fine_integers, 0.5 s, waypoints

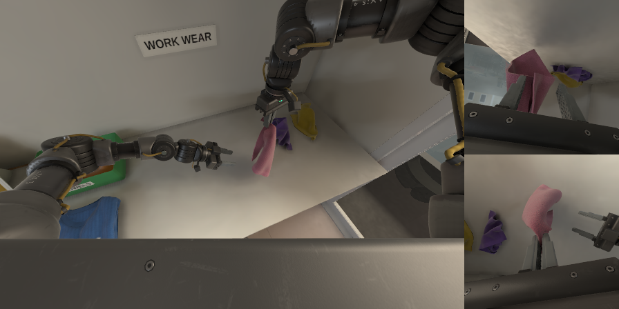R 530 -130 347, 0 0 -100, -62 79 0, 5. L 499 4 157, 19 -83 -53, 98 22 0, 53. Base. Head 0 56. Camera 121 0 746, 56 0 -83, 0 -100 0
53025,-12989,34669,10233,-29692,-56,485,49930,383,15685,14003,17406,-7715,5329,0,0,0,-12,9766

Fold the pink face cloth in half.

53028,-12990,34673,10188,-29705,-52,398,49045,-4779,15774,11397,18205,-6668,4378,0,0,1,-4,9763
